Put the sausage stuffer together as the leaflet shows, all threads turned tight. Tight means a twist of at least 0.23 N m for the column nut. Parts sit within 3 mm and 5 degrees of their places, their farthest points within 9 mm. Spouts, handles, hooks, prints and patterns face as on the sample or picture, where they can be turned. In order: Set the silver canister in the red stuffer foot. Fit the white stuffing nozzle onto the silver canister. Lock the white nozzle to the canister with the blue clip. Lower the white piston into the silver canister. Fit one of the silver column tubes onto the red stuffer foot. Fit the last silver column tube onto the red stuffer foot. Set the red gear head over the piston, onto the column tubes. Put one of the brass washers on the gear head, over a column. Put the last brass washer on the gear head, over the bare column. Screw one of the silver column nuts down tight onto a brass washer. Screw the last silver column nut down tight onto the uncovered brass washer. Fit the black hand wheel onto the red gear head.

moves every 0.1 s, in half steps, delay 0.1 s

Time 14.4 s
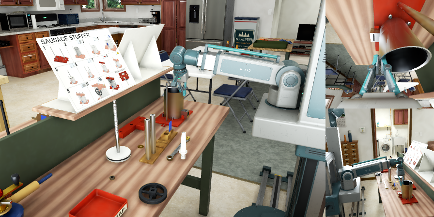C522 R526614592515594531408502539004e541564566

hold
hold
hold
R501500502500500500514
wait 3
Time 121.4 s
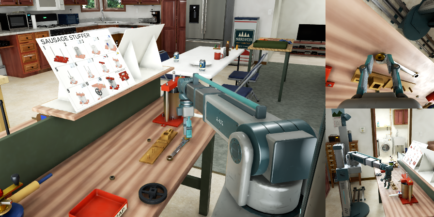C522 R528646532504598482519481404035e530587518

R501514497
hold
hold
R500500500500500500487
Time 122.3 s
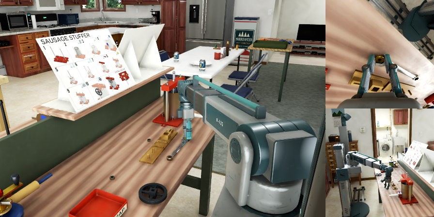C522 R528648532504598482521481404026e530589518

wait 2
R500484500
R499464503501500502500
R494430516502500506500
R487404532502500511500
R478384550503500515500
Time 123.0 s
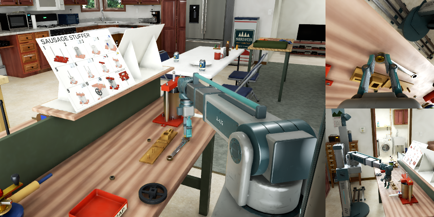C522 R527643532503598482521482404026e530585518

R472378563504500517500
R469376570505498518500
R467376574506498520500
R466376577504498521500
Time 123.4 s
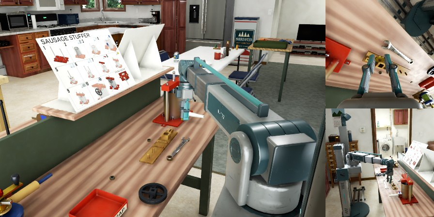C522 R523624541495599484522486404025e531569526

R464378578504500521500
R464380580504500521500
R461384583506500520500
R458390589506498520500
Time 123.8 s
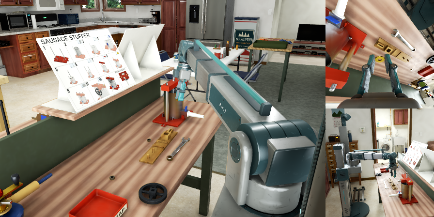C522 R518604554484598487524491403025e531552537

R454402594507498522500
R448434600506498524500
R449468597506500524500
R461508573505500518500
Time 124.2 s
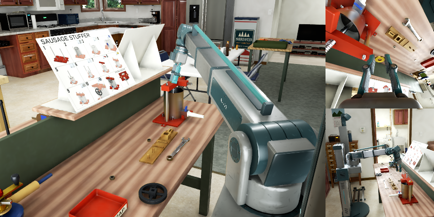C522 R511588568473596490526497403025e530539550

R478530540
R493530514502500506500
hold
R500508500
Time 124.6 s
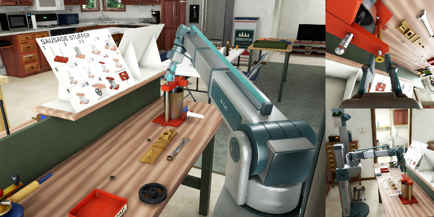C522 R506590578465593492526501403025e530542558

hold
hold
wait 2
R500502500499500498500
R500506500498500497500
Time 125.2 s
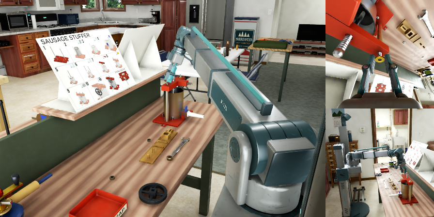C522 R506591578464593492526501403025e530543558

R500510500
R500512500498500497500
R500512500
R500512500
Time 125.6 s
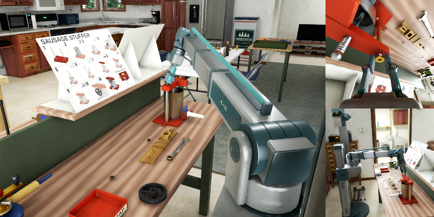C522 R506592578466594491526500403025e529544559

R500512500
R500512500
R500510500
hold
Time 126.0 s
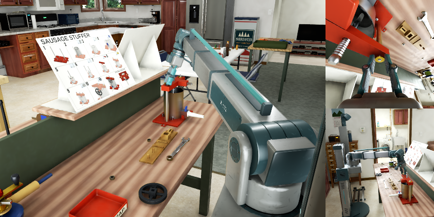C522 R506594578466594490526499403025e529545559

hold
hold
hold
R500502500500500500512
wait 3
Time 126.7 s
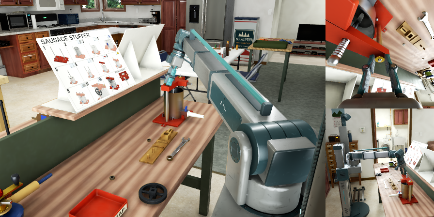C522 R506595578466594491526500403026e529546559

hold
hold
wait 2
R506486501
R509468499
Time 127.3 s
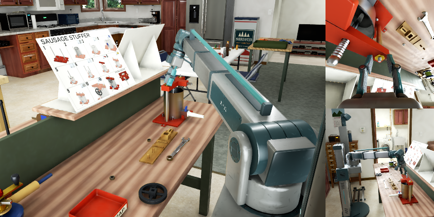C522 R506595578466594491526500403038e529546559

R506450477504496495500
R495444448505492490497
R476474415507488486500
R459512396507488486496
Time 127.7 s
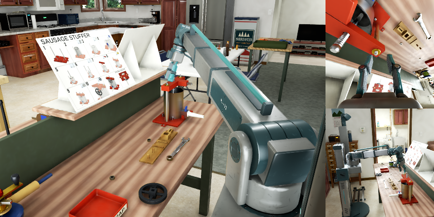C522 R506588573469595492528501404037e529540556

R447550389507488486500
R444572388506490487500
R443586394506488487500
R445592400506488487500
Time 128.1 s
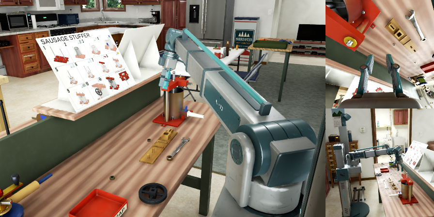C522 R498595556477597494535502406034e519543538

R448600405507486486500
R450604411508486483500
R453610416509484480500
R456614421508482478500
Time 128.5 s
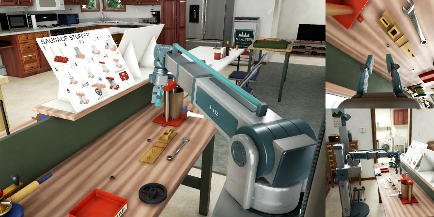C522 R489611540486599496542502409034e508556521

R459616429508482478500
R465614439507484481500
R476596459504488488500
R488574477
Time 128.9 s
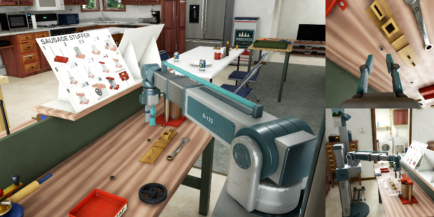C522 R483630529498600500550501414034e496572508

R496544493501498497500
hold
R500506500
hold
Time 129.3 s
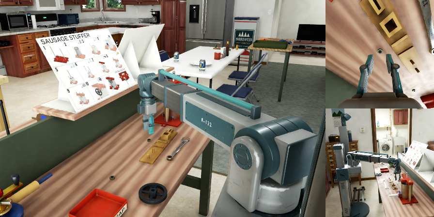C522 R482637528500600500552500415034e493580505

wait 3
R500504500500504500500
R500512500500508500500
R500524500500516500500
R502536499500520500500
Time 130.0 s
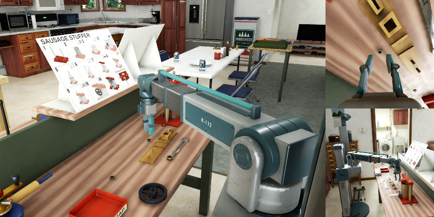C522 R482638527500600500550500413034e493580505

R502546499500518500500
R502548499
R500542500
R500532500500502500500
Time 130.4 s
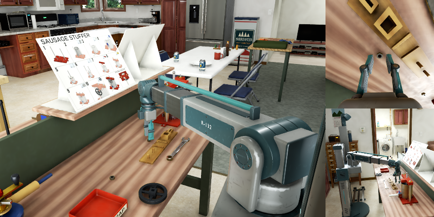C522 R482645527500600500542500409034e494586505

R500518500
hold
hold
hold
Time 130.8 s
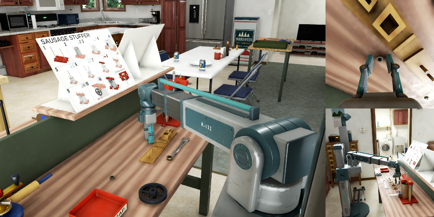C522 R482649527500600500541500409034e494589505

R500500500500500500475
hold
hold
hold
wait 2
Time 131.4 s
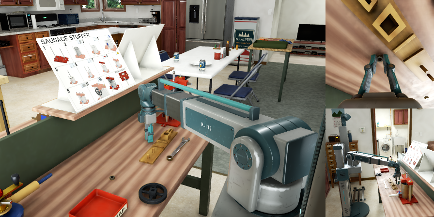C522 R482649527500600500541500409017e494589505

hold
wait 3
R500484500
R501462502
R506430517500492500500
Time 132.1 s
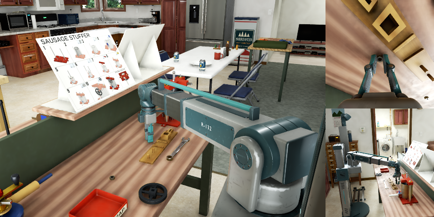C522 R482648527500600500541500409016e494589505

R514404536500482500500
R521388558500474500500
R526382574500468500500
R528380580500464500500
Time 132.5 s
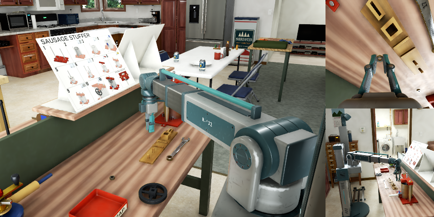C522 R484635532500600500548500412016e495578509

R530380583500462500500
R534382585500462500500
R536386589500464500500
R540390591500466500500
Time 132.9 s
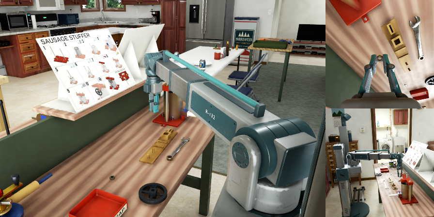C522 R489616545500600500565500424016e499561522

R542392594500466500500
R546398597500468500500
R549402602500470500500
R553410604502472499500
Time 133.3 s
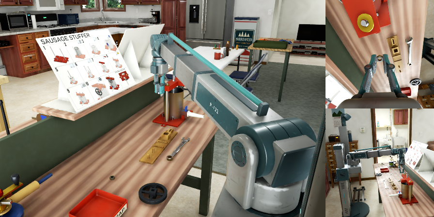C522 R495598560499600500578500437016e504546537

R556416609502474499500
R560424611502476499500
R563432616500476500500
R565446622500474500500
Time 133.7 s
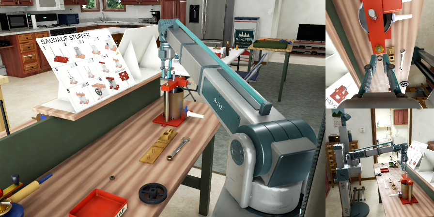C522 R504584577500600500587500450016e511533553

R565464627500472500500
R562494629502470499500
R559520628502470499500
R552546621502470499500
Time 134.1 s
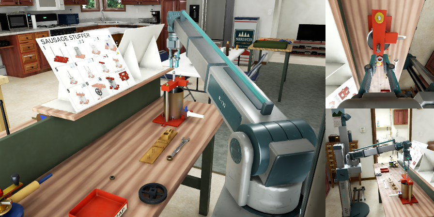C522 R515577597499600500593501464016e520526573

R545560607500474500500
R531564573500480500500
R519560540
R507540515
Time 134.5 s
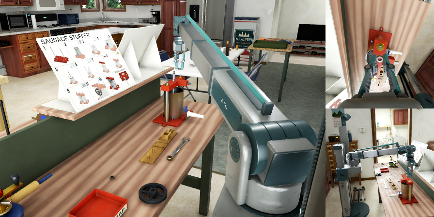C522 R523585615500600500598500478016e526533591

hold
hold
hold
hold
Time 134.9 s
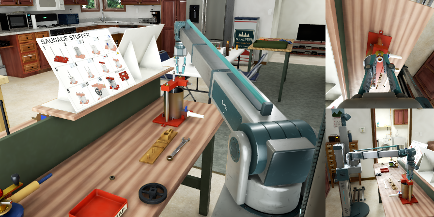C522 R523590617500600500598500480016e527538592

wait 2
R500502500
R500506500502500499500
R500510500
R499512498
R500512500
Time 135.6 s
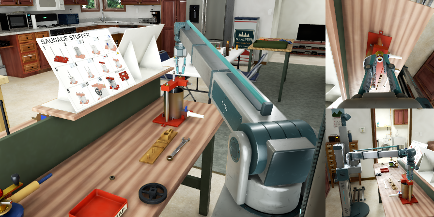C522 R523591617500600501598500480016e527538592

R500512500
R500512500
R500514500
R500512500
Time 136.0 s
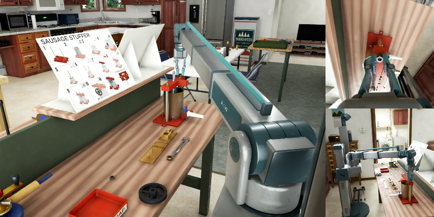C522 R523593617500600501598500480016e527540592

R500500500
hold
hold
hold
hold
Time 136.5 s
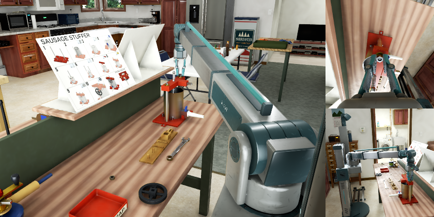C522 R523593617500600501598500480016e527540592

hold
R500500500501546502500
R500500500501590502500
R500500500501628502500
R500500500501640502500
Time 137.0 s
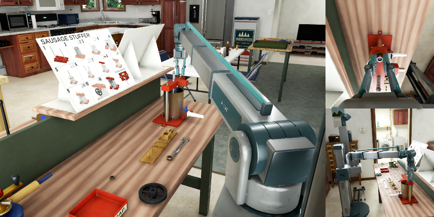C522 R523593617500600501589500454016e527540592

R500500500501644502500
R500500500502646503500
R500500500502646503500
R498500501502646503500
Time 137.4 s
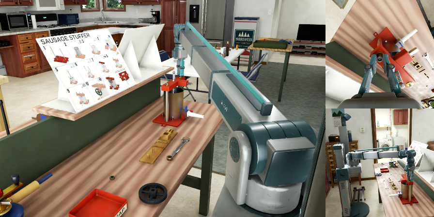C522 R523593617501600501529501404016e527540592

R498500501502646503500
R498500501502646503500
R498500501502646503500
R498500501502646503500
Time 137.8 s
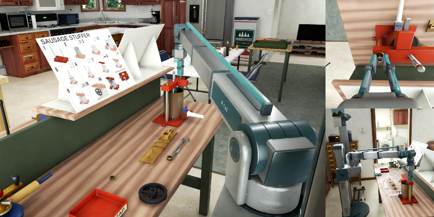C522 R523593616500600501451501413016e527540591

R499500503500646504500
R499500503500646504500
R499500503500646504500
R499500503500646504500
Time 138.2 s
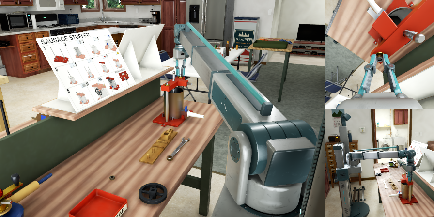C522 R523593616500600502403501476016e527541591

R499500503500646504500
R499500503500646504500
R499500503500648504500
R501500502501648502500
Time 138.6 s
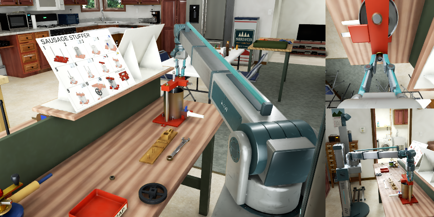C522 R523593616500600501416499554016e527541591

R501500502501646502500
R501500502501646502500
R501500502502646503500
R501500502502646503500
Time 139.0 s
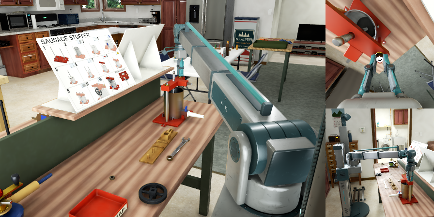C522 R523593616501600501482499598016e527541591

R501500502502646503500
R501500502502646503500
R501500502500646504500
R501500502499640503500
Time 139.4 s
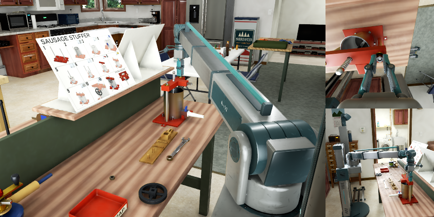C522 R523593617500600502559499581016e527541591

R500500500499602503500
hold
R500500500500522500500
hold
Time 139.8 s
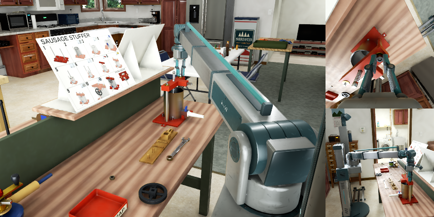C522 R523593617500600502592499540016e527541591

hold
hold
R500500500500500500510
R500500500500500500509
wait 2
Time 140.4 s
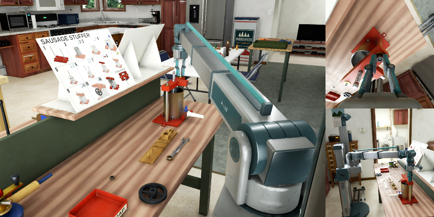C522 R523593617500600502592499538016e527541591

hold
hold
R500500500500476500500
R500500500499434498500
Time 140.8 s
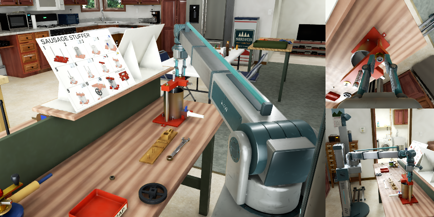C522 R523593617500600502592499538025e527541591

R500500500499392498500
R500500500499368498500
R500500500499358498500
R500500500499356498500
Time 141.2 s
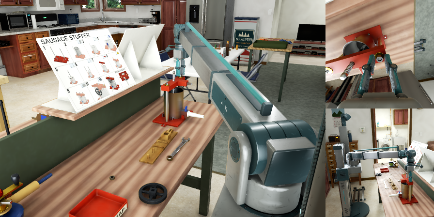C522 R523593617500600501558499582025e527541591

R500500500499356498500
R500500500501356497500
R500500500501356497500
R500500500500354500500
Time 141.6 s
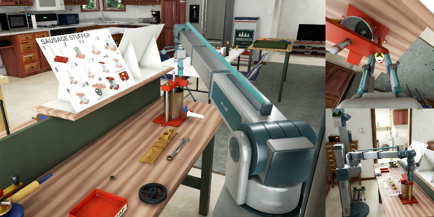C522 R523593617500600501482499598025e527541592

R500500500499354498500
R500500500499354498500
R500500500501356497500
R500500500499356498500
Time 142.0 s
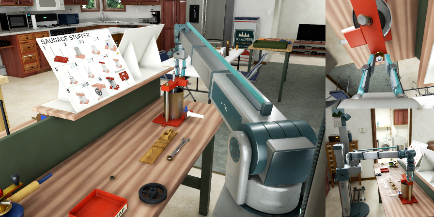C522 R523593617500600501416499554025e527541592

R500500500499356498500
R500500500499356498500
R500500500501356497500
R500500500501354497500
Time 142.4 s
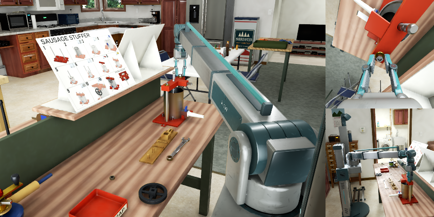C522 R523593617500600501403500478025e527541592

R500500500501354497500
R500500500499354498500
R500500500499356498500
R500500500499356498500
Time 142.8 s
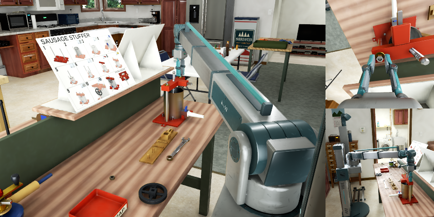C522 R523593617500600501449501414025e527541591

R500500500499356498500
R500500500501356497500
R500500500501356497500
R500500500501354497500
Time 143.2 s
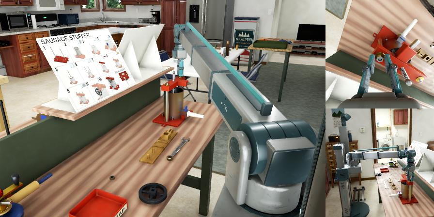C522 R523593617500600501526501404025e527541592

R500500500499378498500
R500500500500422500500
R500500500500464500500
hold
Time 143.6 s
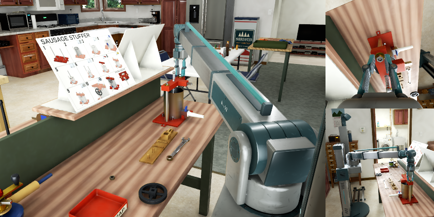C522 R523593617500600501578501437025e527541591

R500500500500498500483
hold
hold
hold
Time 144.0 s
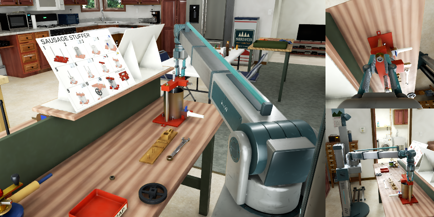C522 R523593617500600501579501439018e527541591

hold
hold
R500500500500524500500
R500500500500566500500
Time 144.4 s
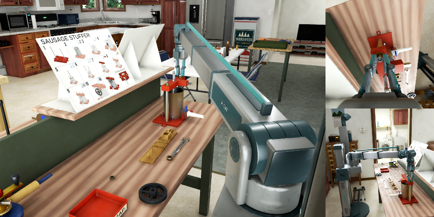C522 R523593617500600501579501439016e527541591

R500500500501606502500
R500500500499632503500
R500500500499642503500
R498500501501644502500
